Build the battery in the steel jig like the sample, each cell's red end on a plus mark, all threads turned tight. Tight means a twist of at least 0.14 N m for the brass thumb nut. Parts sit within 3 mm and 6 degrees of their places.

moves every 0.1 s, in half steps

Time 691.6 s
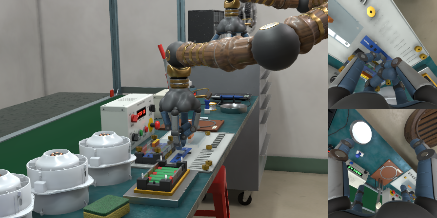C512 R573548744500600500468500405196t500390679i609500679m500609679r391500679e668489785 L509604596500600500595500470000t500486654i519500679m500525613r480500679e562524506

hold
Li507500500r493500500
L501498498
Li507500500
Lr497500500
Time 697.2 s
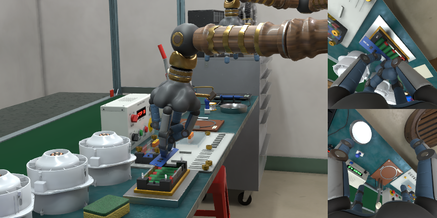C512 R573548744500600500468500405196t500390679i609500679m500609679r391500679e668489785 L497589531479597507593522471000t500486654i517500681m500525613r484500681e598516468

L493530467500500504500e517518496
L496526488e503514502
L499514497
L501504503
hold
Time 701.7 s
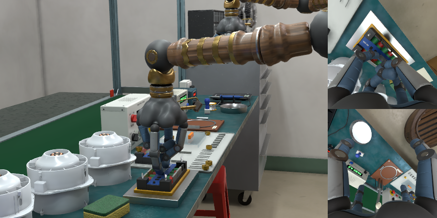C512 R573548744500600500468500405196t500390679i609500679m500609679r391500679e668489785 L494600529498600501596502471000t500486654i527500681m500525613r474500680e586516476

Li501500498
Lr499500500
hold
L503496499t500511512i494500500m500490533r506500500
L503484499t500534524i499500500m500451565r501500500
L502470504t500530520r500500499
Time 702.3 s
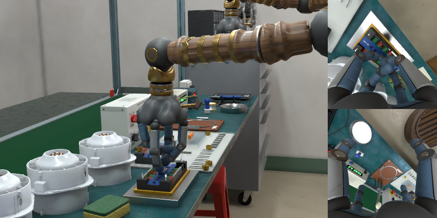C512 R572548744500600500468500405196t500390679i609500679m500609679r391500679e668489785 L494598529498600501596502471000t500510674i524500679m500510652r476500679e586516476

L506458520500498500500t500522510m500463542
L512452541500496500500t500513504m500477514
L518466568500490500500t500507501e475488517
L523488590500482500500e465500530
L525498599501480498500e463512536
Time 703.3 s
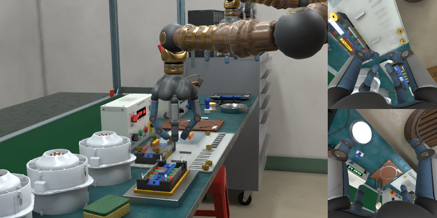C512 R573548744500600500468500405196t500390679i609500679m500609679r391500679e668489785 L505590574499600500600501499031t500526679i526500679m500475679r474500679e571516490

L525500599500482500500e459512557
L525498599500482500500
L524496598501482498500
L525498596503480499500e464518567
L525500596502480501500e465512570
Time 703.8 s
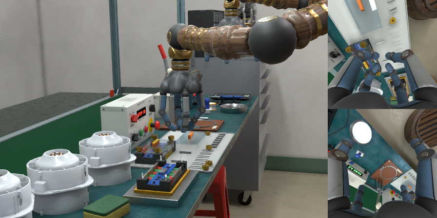C512 R573548744500600500468500405196t500390679i609500679m500609679r391500679e668489785 L511590602500600500598500518031t500526679i526500679m500475679r474500679e561520507

L525498596500482500500e465510575
L525498599500482500500e467510579
L525500599502482501500e470512581
L525500596502482501500e474510583
L524504593501482498500e478512583
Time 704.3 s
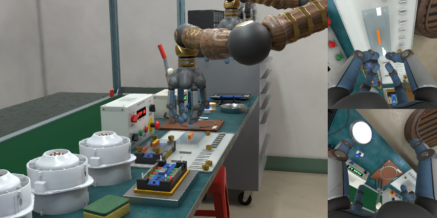C512 R573548744500600500468500405196t500390679i609500679m500609679r391500679e668489785 L517590629500600499593500536031t500526679i526500679m500475679r474500679e552523528

L520522581501482498500e488520575
L517542563502484501500e495526561
L511546535502488501500
L505540510502494501500
L501522498
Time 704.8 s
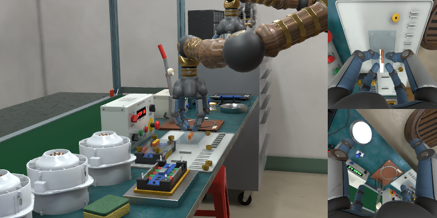C512 R573548744500600500468500405196t500390679i609500679m500609679r391500679e668489785 L520601642500600499589500546031t500526679i526500679m500475679r474500679e551529542

L502510497
hold
hold
hold
L501498498500498500500
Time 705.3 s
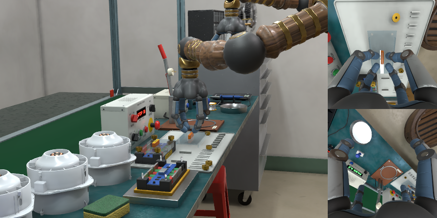C512 R573548744500600500468500405196t500390679i609500679m500609679r391500679e668489785 L520602642500600500589500546031t500526679i526500679m500475679r474500679e551530542

hold
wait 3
L500498496
L502498494
hold
hold
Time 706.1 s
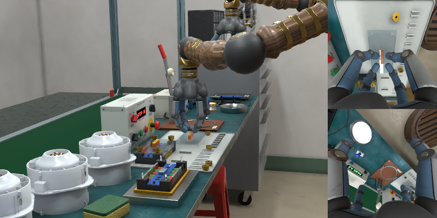C512 R573548744500600500468500405196t500390679i609500679m500609679r391500679e668489785 L520602641500600500588500547031t500526679i526500679m500475679r474500679e551530541

hold
L499508497
L499516497
L501520498
L501516498
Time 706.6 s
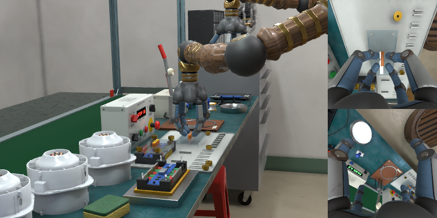C512 R573548744500600500468500405196t500390679i609500679m500609679r391500679e668489785 L520605641500600500588500547031t500526679i526500679m500475679r474500679e552531542

L501510498
L501506498
hold
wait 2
Lt500495500i494500500m500505500r505500500
Lt500489500i489500500m500510500r511500500
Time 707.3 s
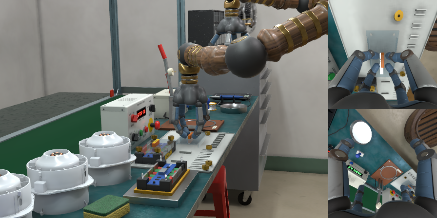C512 R573548744500600500468500405196t500390679i609500679m500609679r391500679e668489785 L520607641500600500588500547030t500525679i525500679m500475679r475500679e552532542

Lt500498499i496500498m500504498r503500498
Lt500495497i492500496m500508496r508500496
hold
Lt500495499m500505499r505499499
hold
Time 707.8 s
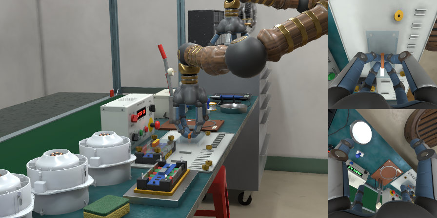C512 R573548744500600500468500405196t500390679i609500679m500609679r391500679e668489785 L520607641500600500588500547017t500519678i518500677m501482677r482501677e552532542

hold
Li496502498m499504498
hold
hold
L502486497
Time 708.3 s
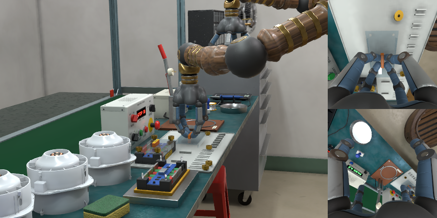C512 R573548744500600500468500405196t500390679i609500679m500609679r391500679e668489785 L520607641500600500588500547016t500518678i518499678m501482678r482501678e552532542

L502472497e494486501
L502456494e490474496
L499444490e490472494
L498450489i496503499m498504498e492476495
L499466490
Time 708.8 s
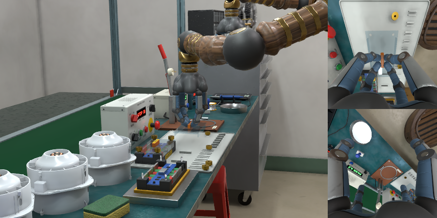C512 R573548744500600500468500405196t500390679i609500679m500609679r391500679e668489785 L520596640500600500588500547016t500518678i518499677m501483678r482501678e550526540

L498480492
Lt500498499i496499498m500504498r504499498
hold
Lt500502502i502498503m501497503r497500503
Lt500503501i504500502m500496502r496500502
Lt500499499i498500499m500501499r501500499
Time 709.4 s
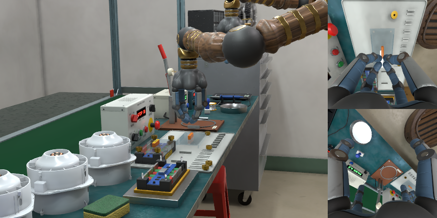C512 R573548744500600500468500405196t500390679i609500679m500609679r391500679e668489785 L519593639500600500588500547013t500517678i516500678m500484678r484500678e550525539

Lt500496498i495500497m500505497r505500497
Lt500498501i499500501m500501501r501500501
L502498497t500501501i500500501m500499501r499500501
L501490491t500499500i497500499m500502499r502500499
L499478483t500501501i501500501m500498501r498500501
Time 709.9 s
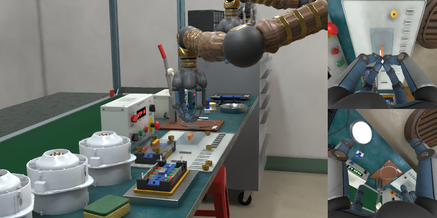C512 R573548744500600500468500405196t500390679i609500679m500609679r391500679e668489785 L519592638500600500588500547008t500515678i512500677m500487676r487500677e550525539

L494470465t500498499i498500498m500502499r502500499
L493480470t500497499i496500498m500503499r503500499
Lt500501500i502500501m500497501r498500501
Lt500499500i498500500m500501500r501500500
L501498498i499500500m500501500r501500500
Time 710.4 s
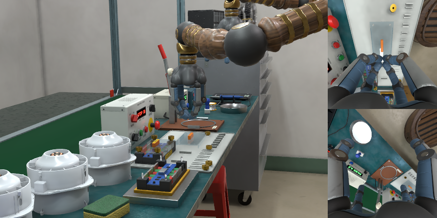C512 R573548744500600500468500405196t500390679i609500679m500609679r391500679e668489785 L518589634500600500588500547008t500514678i512500677m500486677r486500677e550524535

Lt500501500i501500500m500499500r498500500
Lt500507501i508500501m500493501r492500501
Lt500511501i513500501m500489501r488500501
Lt500510501m500490502r490500502
Li508500501m500493501
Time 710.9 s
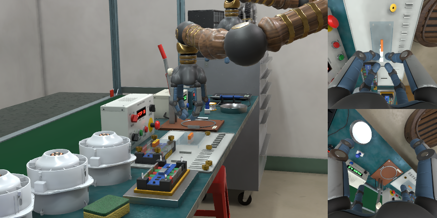C512 R573548744500600500468500405196t500390679i609500679m500609679r391500679e668489785 L518588634500600500588500547029t500525679i523500678m500476678r476500678e550524535

hold
hold
L501500498
L503508502
L505518508
L505534518
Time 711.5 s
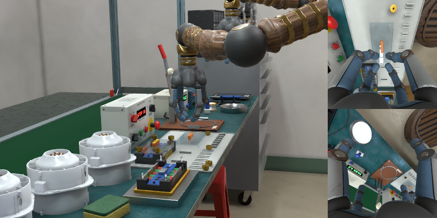C512 R573548744500600500468500405196t500390679i609500679m500609679r391500679e668489785 L519590634500600500588500547032t500526679i526500679m500474679r475500679e551525536

L508546524
L509546520
L505536510502498501500e503514514
L504520505
L501506498
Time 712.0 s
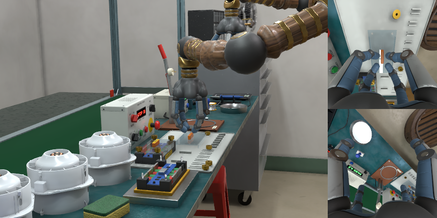C512 R573548744500600500468500405196t500390679i609500679m500609679r391500679e668489785 L520601640500600500588500548032t500526679i526500679m500474679r475500679e551530540

L501502498
hold
hold
hold
L502506497
L499514497
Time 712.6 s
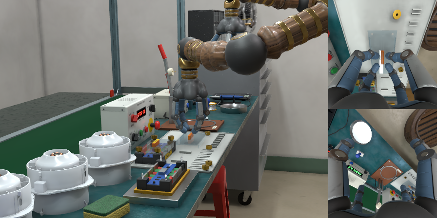C512 R573548744500600500468500405196t500390679i609500679m500609679r391500679e668489785 L520602640500600500588500547032t500526679i526500679m500474679r475500679e552530540

L499518497
L501516498
L501512498
L501506498
L502502497
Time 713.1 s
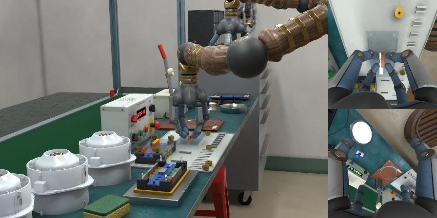C512 R573548744500600500468500405196t500390679i609500679m500609679r391500679e668489785 L520606640500600500588500547032t500526679i526500679m500474679r475500679e553532540

hold
hold
hold
Lt500494500i495500500m500505500r506500500
Lt500489500i489500500m500511500r510500500
Lt500497499i496500499m500504499r504500498
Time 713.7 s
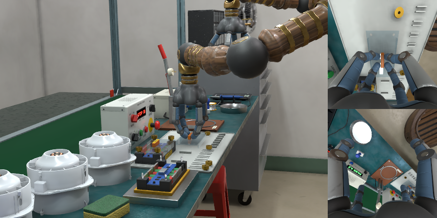C512 R573548744500600500468500405196t500390679i609500679m500609679r391500679e668489785 L520607640500600500588500547019t500519679i520500679m500480679r481500680e553533540

L501498498t500495497i492500496m500508496r508500496
Lt500496497r507500496
Li494500498m500506498
hold
Li495501498m499505498r505499498
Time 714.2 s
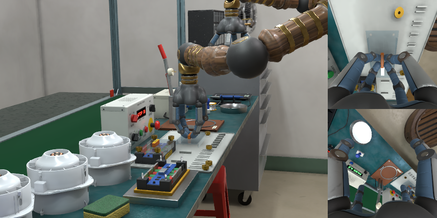C512 R573548744500600500468500405196t500390679i609500679m500609679r391500679e668489785 L520607640500600500588500547017t500518678i518499678m501482678r483501678e553533540

hold
Li495502498r505498498
hold
L501496498
L501494498
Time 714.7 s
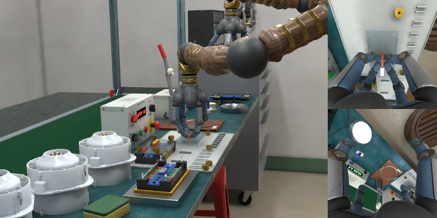C512 R573548744500600500468500405196t500390679i609500679m500609679r391500679e668489785 L520606640500600500588500547017t500518678i518500678m501482678r483501678e553532540

L501490498
L501486498
L502482497
L502480497
L501484498i495503498m497505498
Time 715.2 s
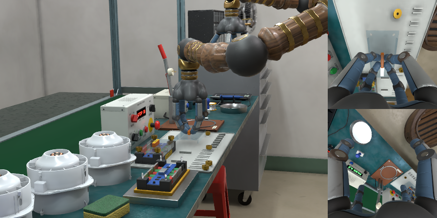C512 R573548744500600500468500405196t500390679i609500679m500609679r391500679e668489785 L520602640500600500588500547017t500518678i518500678m501482678r483501678e552531540

L501490498
hold
L501496498
hold
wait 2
L502484497e493488503
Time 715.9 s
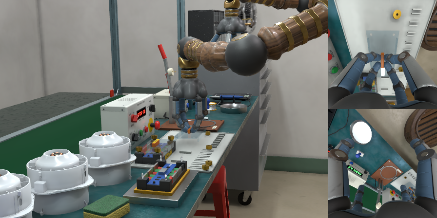C512 R573548744500600500468500405196t500390679i609500679m500609679r391500679e668489785 L520601640500600500588500547017t500518678i518500678m500482678r483501678e552531540

L502466494e490478501
L497442482i495504497r504497498e492474490
L494426465e494468475
L487440435e502472452
L480466407e513484430
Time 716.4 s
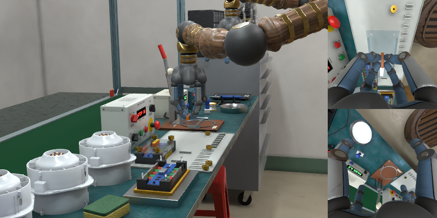C512 R573548744500600500468500405196t500390679i609500679m500609679r391500679e668489785 L518588634500600500588500547017t500518678i518500678m500482678r483501678e551523532

L476484395500500500500e523494422
L476494392e529498424
L478500392e533498426
L477500393e533496429
L477498393e533492433
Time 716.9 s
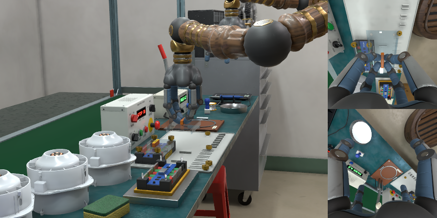C512 R573548744500600500468500405196t500390679i609500679m500609679r391500679e668489785 L511585602500600501588500547017t500518678i518500678m500482678r483501678e560522509

L477498393e535494437
L477498393e537494441
L476498392e537492445
L476498392e538492448
L477498393e537492452
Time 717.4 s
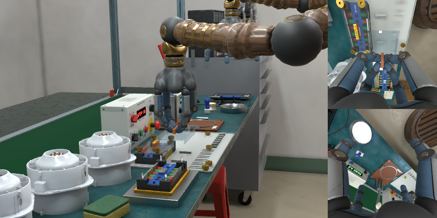C512 R573548744500600500468500405196t500390679i609500679m500609679r391500679e668489785 L504585572500600501588500547017t500518678i518500678m500482678r483501678e572520491

L479498395e535488456
L477498393499502502500m496505497e535490460
L476498395e531490465
L478498396e529490469
L480502400e525494476
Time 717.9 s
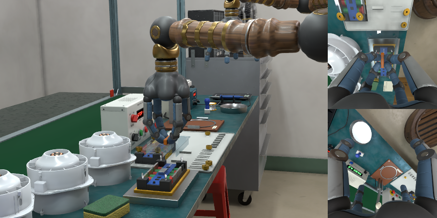C512 R573548744500600500468500405196t500390679i609500679m500609679r391500679e668489785 L498586542499600501589500546016t500518678i518500678m500482678r483501678e582517479

L483508411e521498482
L489522443e511506493
L495532473e503514502
L499524494e498512506
L502508501e497506505
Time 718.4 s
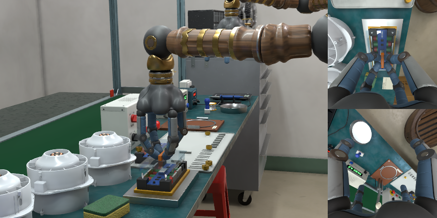C512 R572548744500600500468500405196t500390679i609500679m500609679r391500679e668489785 L495592528500600501589500546016t500518678i518500678m500482678r483501678e586519477

L503500502e495500504
hold
hold
hold
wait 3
L502496504
